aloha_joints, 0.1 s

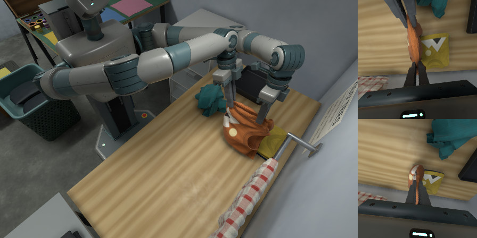R joints 118 -17 -98 66 -81 84 -102, 614 240 993, 37 -1 -93, -6 100 -3, 8. L joints 99 32 -72 68 89 -105 42, 743 250 996, 11 -10 -99, -7 99 -11, 8. Torso joints 538. Base. Camera 828 -272 1608, -41 40 -82, 70 71 0
[1.723, 0.552, -1.258, 1.193, 1.558, -1.834, 0.739, 0.06, 2.060, -0.290, -1.713, 1.155, -1.411, 1.462, -1.786, 0.06, 0.538, 0.000, 0.000, 0.000]

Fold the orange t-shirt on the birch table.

[1.722, 0.544, -1.255, 1.204, 1.560, -1.834, 0.754, 0.05, 2.065, -0.270, -1.713, 1.191, -1.411, 1.461, -1.767, 0.06, 0.538, 0.002, 0.003, 0.003]
